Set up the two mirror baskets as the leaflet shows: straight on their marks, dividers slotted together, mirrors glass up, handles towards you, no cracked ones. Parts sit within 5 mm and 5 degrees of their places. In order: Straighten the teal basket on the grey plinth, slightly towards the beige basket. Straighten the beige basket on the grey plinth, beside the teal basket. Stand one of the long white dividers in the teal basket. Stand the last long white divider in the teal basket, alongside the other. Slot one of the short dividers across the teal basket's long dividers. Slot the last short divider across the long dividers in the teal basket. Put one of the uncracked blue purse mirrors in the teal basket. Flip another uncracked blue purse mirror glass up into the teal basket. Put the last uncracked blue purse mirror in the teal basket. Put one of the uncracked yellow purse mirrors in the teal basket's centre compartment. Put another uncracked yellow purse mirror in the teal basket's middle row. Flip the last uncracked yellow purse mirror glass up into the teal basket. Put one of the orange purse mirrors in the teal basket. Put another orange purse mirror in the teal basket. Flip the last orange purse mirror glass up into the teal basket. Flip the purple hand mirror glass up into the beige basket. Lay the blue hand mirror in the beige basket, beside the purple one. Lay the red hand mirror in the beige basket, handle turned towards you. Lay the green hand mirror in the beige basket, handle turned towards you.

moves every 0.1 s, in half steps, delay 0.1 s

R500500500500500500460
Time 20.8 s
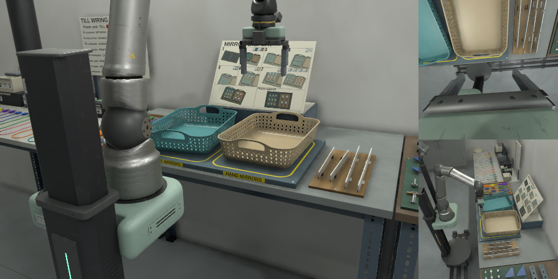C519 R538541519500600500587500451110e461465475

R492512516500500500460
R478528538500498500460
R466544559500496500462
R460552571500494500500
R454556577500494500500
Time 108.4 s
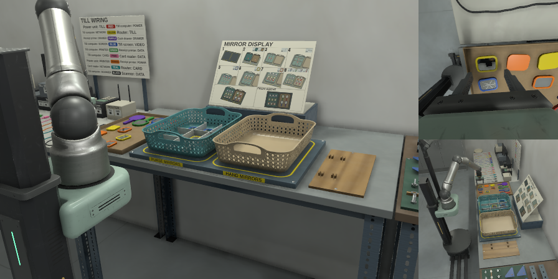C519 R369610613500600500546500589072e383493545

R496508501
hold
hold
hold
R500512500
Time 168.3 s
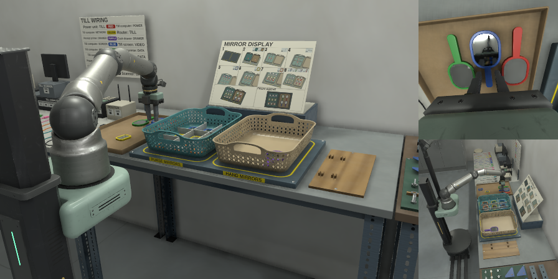C519 R432614660500600500587500450030e412536574

hold
R499514498500498500500
R498526497
R499526498
R500518500
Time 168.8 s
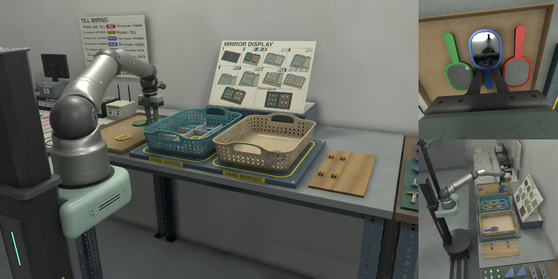C519 R432617659500600500587500451030e412536574

R500510500
hold
hold
hold
R500500500500500500482
hold
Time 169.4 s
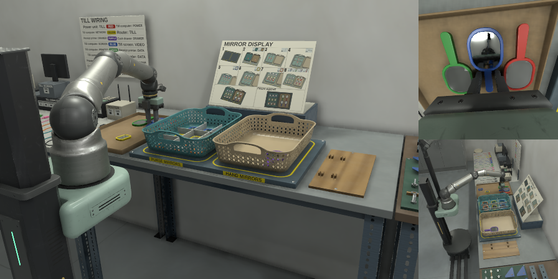C519 R432619659500600500587500451030e412537574

hold
hold
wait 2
R505466496
R511434487
R529428462
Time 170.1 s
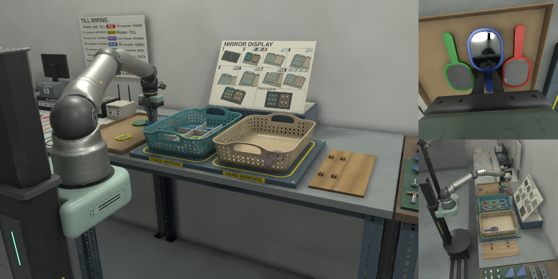C519 R433614659500600500587500451016e412535574

R549442438
R557446425
R560448422
R562452421e507426458
R562458421
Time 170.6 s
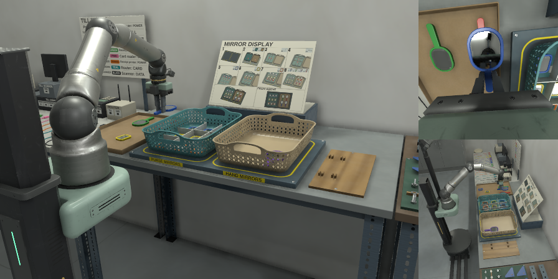C519 R447598640500600501587500451016e413510563

R560468420
R565476416
R567486415
R567494415
R567498415
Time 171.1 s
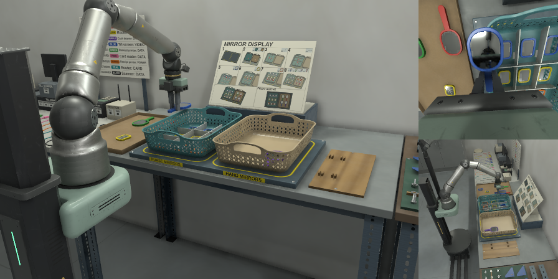C519 R466591615500600501587500451016e419492549

R567498415
R567500415499498498500e523476471
R566500413
R566500413
R568498414
